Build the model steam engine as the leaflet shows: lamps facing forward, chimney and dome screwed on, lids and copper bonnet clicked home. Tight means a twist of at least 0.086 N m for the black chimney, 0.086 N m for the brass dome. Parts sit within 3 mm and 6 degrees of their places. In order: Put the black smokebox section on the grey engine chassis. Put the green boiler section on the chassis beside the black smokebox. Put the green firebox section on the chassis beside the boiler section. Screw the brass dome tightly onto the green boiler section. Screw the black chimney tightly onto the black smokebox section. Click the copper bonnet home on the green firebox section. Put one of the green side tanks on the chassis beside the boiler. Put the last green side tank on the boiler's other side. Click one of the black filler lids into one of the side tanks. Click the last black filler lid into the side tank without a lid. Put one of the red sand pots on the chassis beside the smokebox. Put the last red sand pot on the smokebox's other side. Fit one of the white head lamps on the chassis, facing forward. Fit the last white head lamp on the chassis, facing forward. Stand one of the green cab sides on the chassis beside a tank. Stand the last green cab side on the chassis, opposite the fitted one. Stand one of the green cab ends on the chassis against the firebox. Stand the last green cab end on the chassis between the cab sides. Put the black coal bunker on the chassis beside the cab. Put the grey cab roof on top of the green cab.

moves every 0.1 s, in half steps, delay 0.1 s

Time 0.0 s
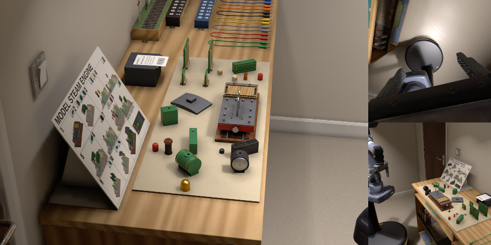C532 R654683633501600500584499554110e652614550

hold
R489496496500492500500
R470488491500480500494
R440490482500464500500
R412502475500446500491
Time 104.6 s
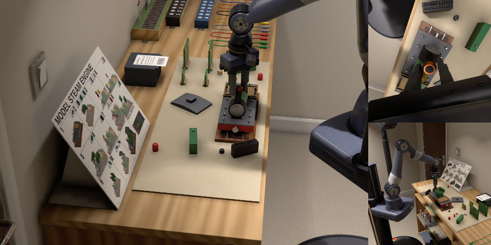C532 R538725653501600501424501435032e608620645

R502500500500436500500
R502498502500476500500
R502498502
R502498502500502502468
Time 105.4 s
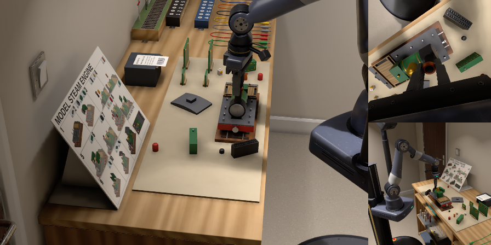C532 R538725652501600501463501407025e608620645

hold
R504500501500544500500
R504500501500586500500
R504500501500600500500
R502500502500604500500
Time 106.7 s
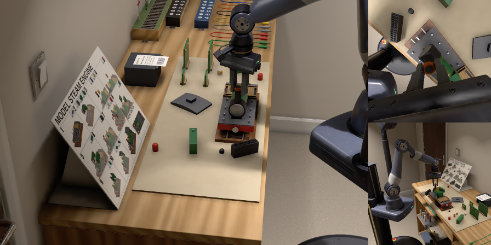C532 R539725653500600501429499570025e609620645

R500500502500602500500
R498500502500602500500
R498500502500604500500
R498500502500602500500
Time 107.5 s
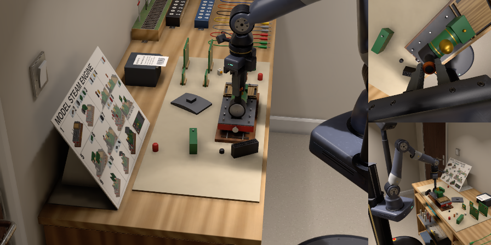C532 R539725652501600501563499578025e608620644

R499500504502602500500
R501500504502604500500
R501500506502606500500
R501500506502598500500
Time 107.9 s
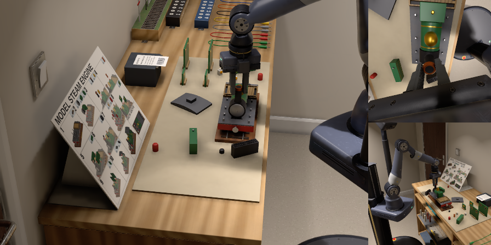C532 R538725652501600501599499511025e608620644

R501500506502576500500
R503500506500550500500
R503500506500540500500
R503500506500540500500
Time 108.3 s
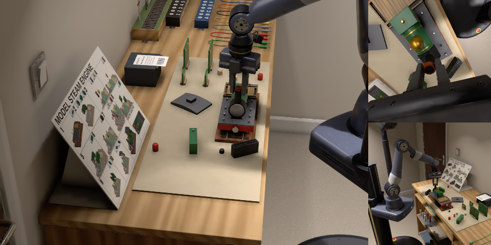C532 R538725652500600501590500456025e608620644

R503500506502540500500
R503500506502540498500
R503500504500538500500
R503500504500536500500
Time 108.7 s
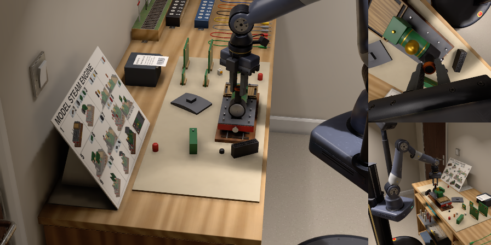C532 R538725652501600501570500429025e608620645

R503500504500522500500
hold
R502500502500498500500
R502500502500498500500
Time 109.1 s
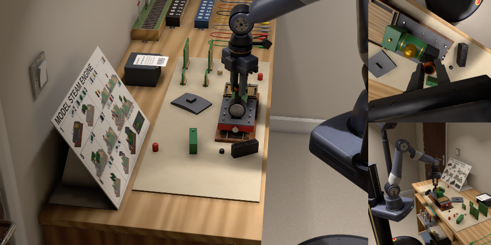C532 R538725652500600500560500420025e608620645

hold
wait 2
R502500502500498500510
R502500502500498500505
R502496500
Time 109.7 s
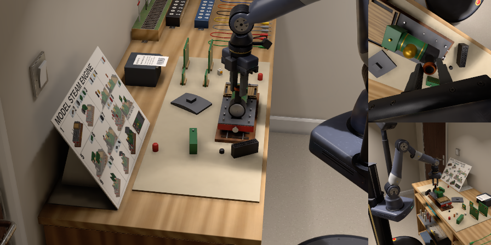C532 R538725652501600500561500421030e608620645

R502480500
R502458502
R504442513500504500500
R505436530500508500500
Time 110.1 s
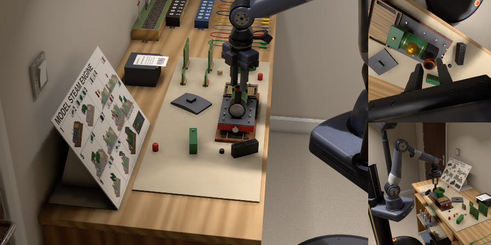C532 R538719653500600500561500421029e611619644

R511448559500516500500
R516468587500524500500
R516492601500526500500
R517506607500528500500
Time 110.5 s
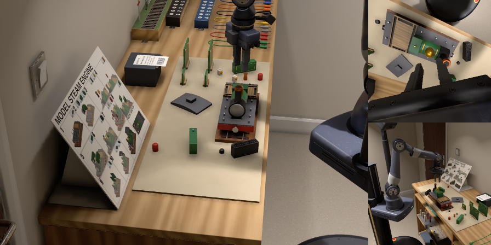C532 R541710670500600500547500412029e615618648

R519520604502528500500
R519526604502528500500
R519534604502528500500
R516538603502528500500
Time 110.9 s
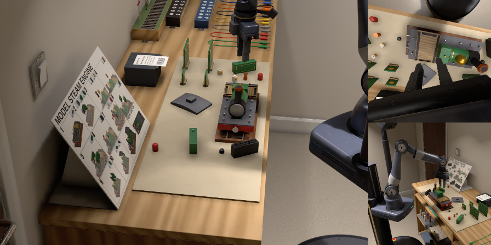C532 R544714690501600500530500405029e613619654

R517542596502526500500
R517548596502526502500
R516552591502524502500
R516556591502524500500
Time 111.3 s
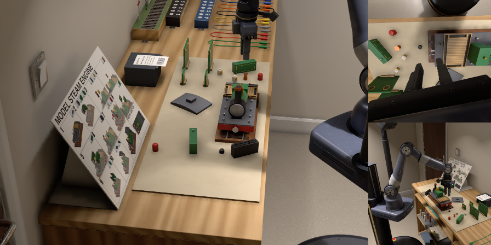C532 R548724711500600500510500401029e607624665

R516562587500524500500
R515566581500522500500
R513572571502520500500
R511578559502516500500
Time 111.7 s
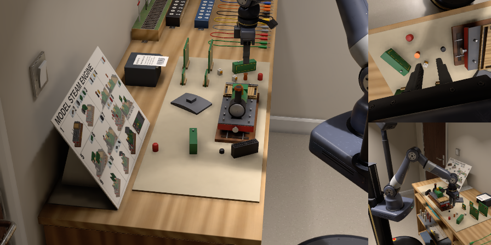C532 R551738729501600500493500400029e601632678

R509566537502510502500
R506550519
R503526506
R502508500
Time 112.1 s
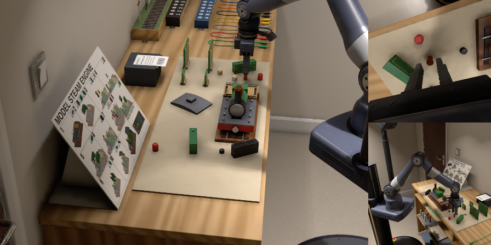C532 R552752737501600500487500401029e597640688

R502498498500502500500
hold
R502498498500500500500
hold
R502498500
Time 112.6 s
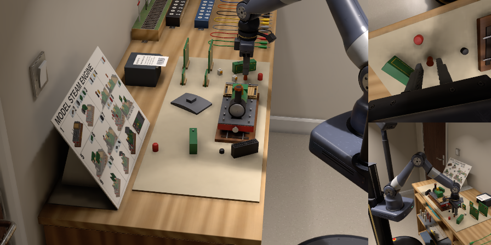C532 R552752737501600500486501401029e597640688

R502498500
R502498498
hold
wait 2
R502510500
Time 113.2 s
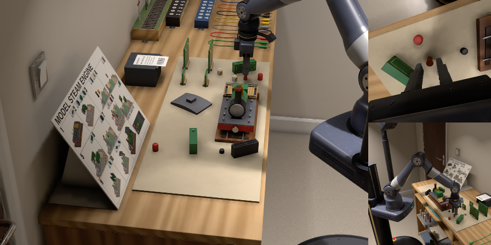C532 R552752736501600500486501401029e597640688

R502520500
R502524500
R502522498
R502516498
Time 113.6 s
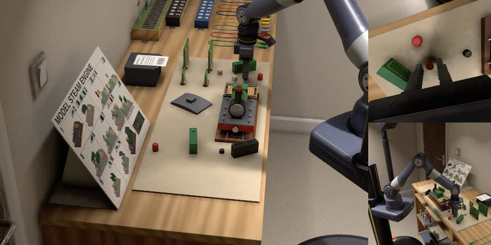C532 R552757736501600500486500401029e595643690

R502510500
hold
hold
R502496500500500500470
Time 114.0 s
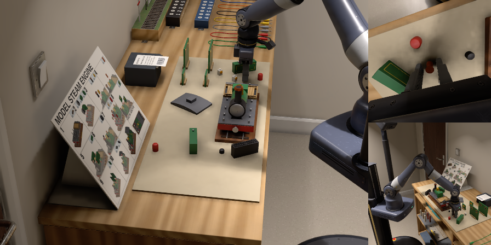C532 R552758736501600500486500401029e595643690

hold
hold
hold
hold
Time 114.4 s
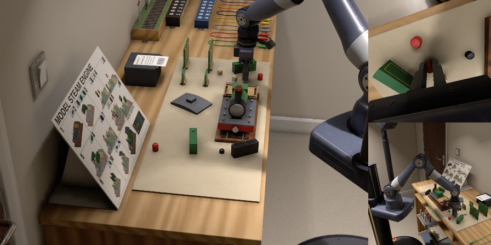C532 R552758736501600500486500401014e595643690

hold
R502494498
R501474496
R500448490500498502500
R497428470500492502500
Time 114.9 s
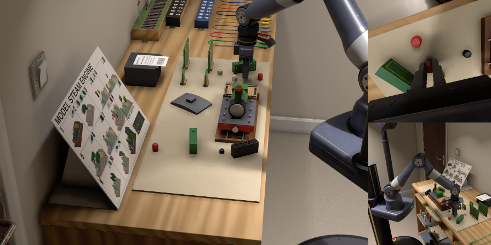C532 R552753736500600501487501401014e596640688

R494420446500486500500
R492428430500482498500
R488438421500480500500
R487446415500480500500
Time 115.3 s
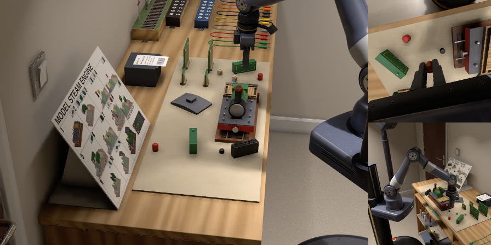C532 R550737722501600501499501400014e601630675

R488452409498478500500
R487458405498478500500
R487464403498476500500
R487470403500476500500
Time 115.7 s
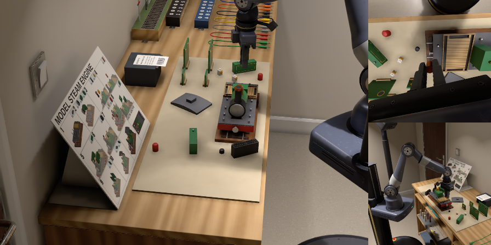C532 R547729704500600501514501401014e605625666

R485476403500476500500
R485484405498476500500
R488494411498478500500
R493508436498486500500
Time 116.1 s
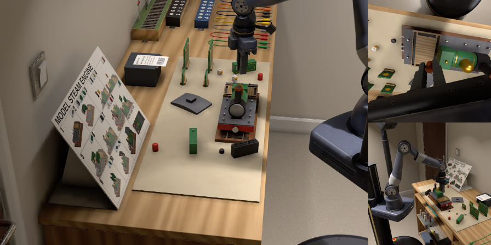C532 R543725681500600501534501406014e609621654

R495518462498492500500
R499514484498496500500
R501504496
R502498500500500500500
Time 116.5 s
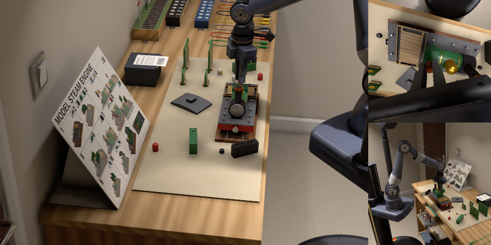C532 R542727675500600501537500407014e607621652

R502498502
R502500502
R504504501502500500500
R504508501
R504508499
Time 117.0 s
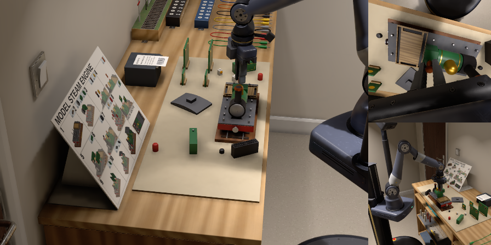C532 R542728675501600501537501407014e607621652

R502508500
R502508502
R502508502
hold
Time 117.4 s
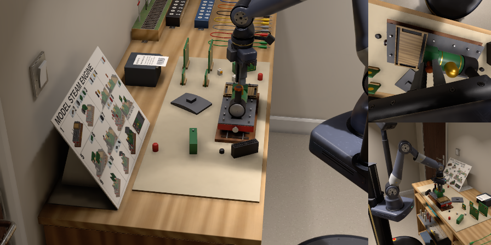C532 R542730675501600502537501407014e606621653

R502500500
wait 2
R502504500
R502510500
R502512500
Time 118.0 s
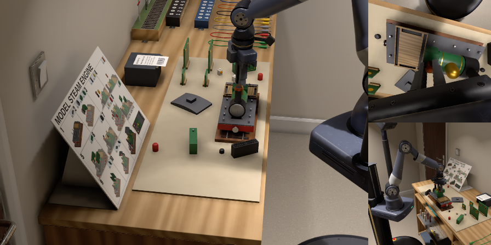C532 R542730675500600502537501407014e606622653

R502514500
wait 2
R502508502
R502502502
hold
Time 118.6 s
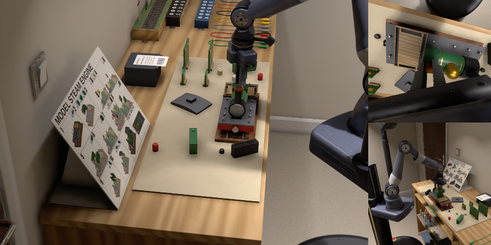C532 R542731675500600502537501407014e606622653

hold
R502498500
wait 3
R502500502500500500510
R502500502500500500505
hold
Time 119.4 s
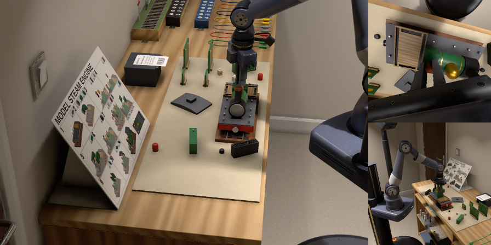C532 R542731675501600502537501407020e606622653

hold
R502496500
R502482500
R502462502
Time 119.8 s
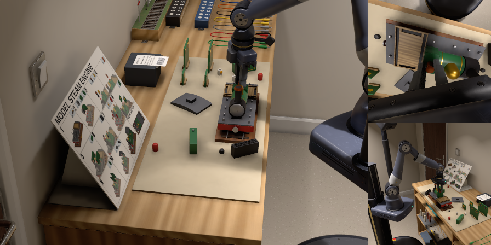C532 R542731675501600502537501407019e606622653

R504448511500494500500
R507446525500486500519
R509456559500466500500
R513472595500446500539
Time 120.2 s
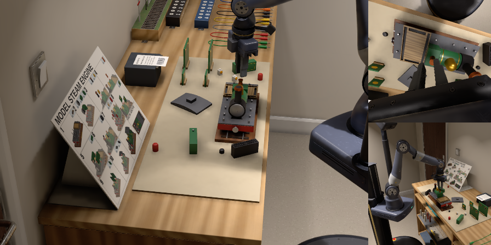C532 R542721678500600502542501409021e610620652

R515492617500434500500
R516508621500432500540
R518520623500430500534
R518528623500430500540
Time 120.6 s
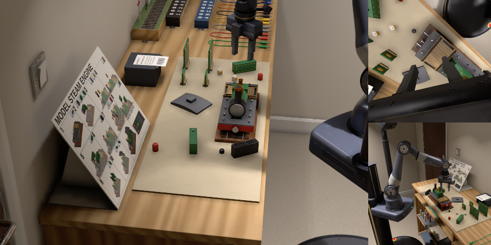C532 R545718701500600501577501437057e609622661

R515534619500432500534
R516540621500430500500
R517548615502434500500
R517556615502436502500
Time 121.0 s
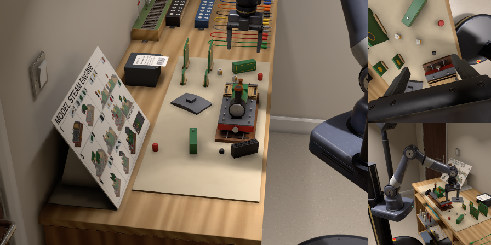C532 R549725727500600500599500484093e603629676

R514564599502442502500
R511568583502452500500
R508564555502466500500
R505550528502482500500
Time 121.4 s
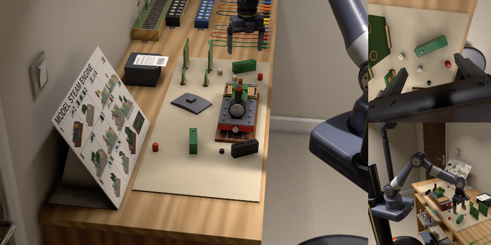C532 R552741751501600500595499530100e598644694

R502528510
hold
R502500498
hold
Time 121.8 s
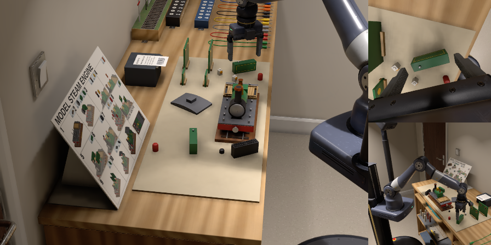C532 R552746754501600500594499535100e597646696

hold
hold
R502510498
R502524498
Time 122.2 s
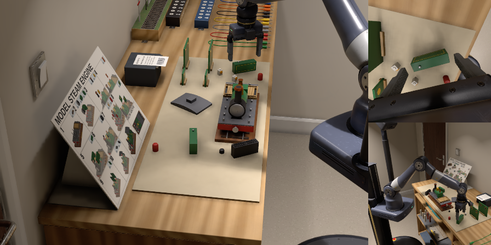C532 R552747754501600501594499535100e597647696

R502530500
R504528499
R504518499
R502508500
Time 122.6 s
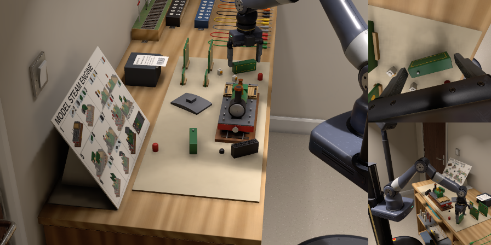C532 R552753754501600500594499535100e596649697

R502502500
R502500498500500500460
R502498498500500500460
R502498500500500500460
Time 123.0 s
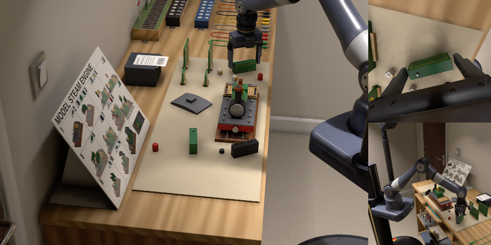C532 R552754753501600500594499535088e596649698

R502498500500500502460
R502498500500500502490
R502498500500500500490
R502494498500498500490
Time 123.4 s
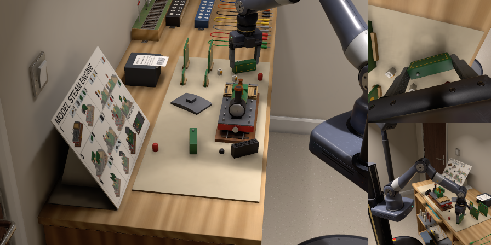C532 R552754754500600500594499535085e596649698

R501472492
R497444482500494500500
R490428457500484500500
R486428431500476500500
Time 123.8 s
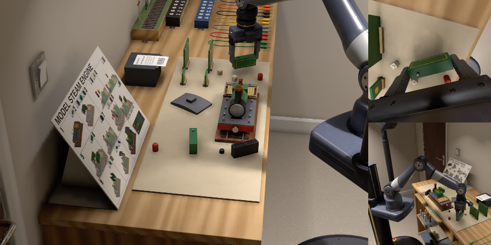C532 R551744749501600500591499541085e597643692

R480434414500470500500
R479446406500466500500
R478456402500464500500
R478460400498464500500
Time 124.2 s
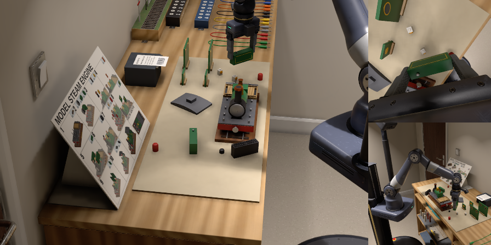C532 R547733732500600501581499559085e599635682

R476464399498464500500
R476470399498462500500
R477474396500462500500
R477478396500464500500
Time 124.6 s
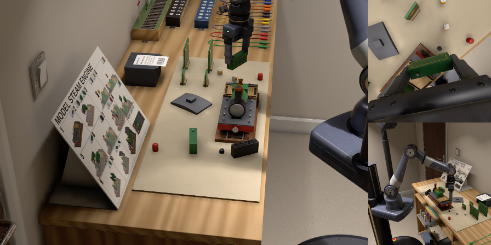C532 R540726707500600501558499582085e602626666

R477480394498462500500
R478484398498462498500
R475488397498462500500
R478496400500464500500
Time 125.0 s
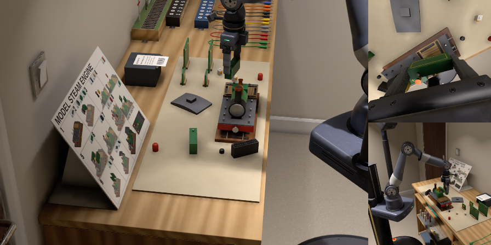C532 R535722687501600501535499594085e603624658

R480506412500468500500
R486518435498476500500
R494536465498488500500
R500552488
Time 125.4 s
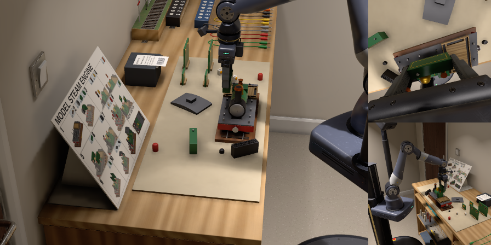C532 R531725670501600501515499599085e601624652

R502552500
R502544502
R502524502
hold
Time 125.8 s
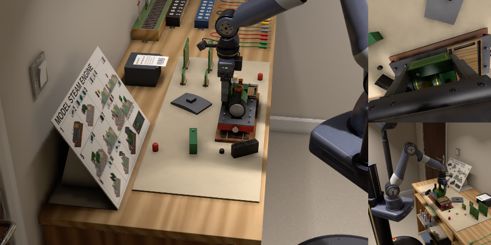C532 R531736670501600501514499599085e596627653

R502500500
hold
hold
R502500502500498500500
R500504502
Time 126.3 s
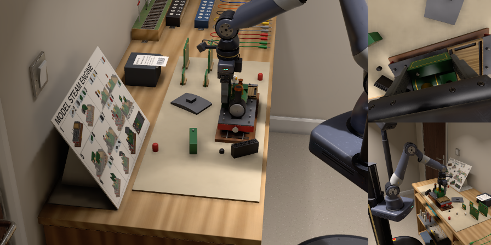C532 R531736670501600501514499599085e595627653

R500508500
R502508500
R502506500
R502506500
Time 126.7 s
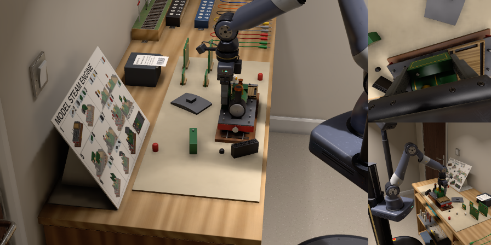C532 R530738670501600501514499599085e594627653

R502506500
R502508502
hold
hold
